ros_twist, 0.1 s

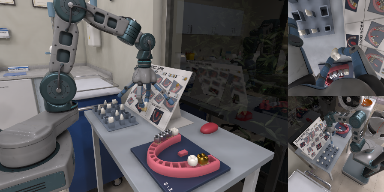R 501 100 125, 0 0 -100, 62 -78 0, 160, tips 0 -126 136, 22 0 158, 0 125 137, -22 0 158. Base. Camera 142 -542 383, 46 83 -30, 87 -49 0

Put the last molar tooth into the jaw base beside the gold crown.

twist: {linear: {x: 0.031, y: -0.273, z: 0.012}, angular: {x: 0.04, y: 0.00, z: 0.63}}
gripper: {position: 0.160}
thumb: {thumb_x: 0.000, thumb_y: 0.000, thumb_z: 0.000}
index: {index_x: 0.000, index_y: 0.000, index_z: 0.000}
middle: {middle_x: 0.000, middle_y: 0.000, middle_z: 0.000}
ring: {ring_x: 0.000, ring_y: 0.000, ring_z: 0.000}
cmd_vel: {linear: {x: 0.000, y: 0.000}, angular: {z: 0.00}}
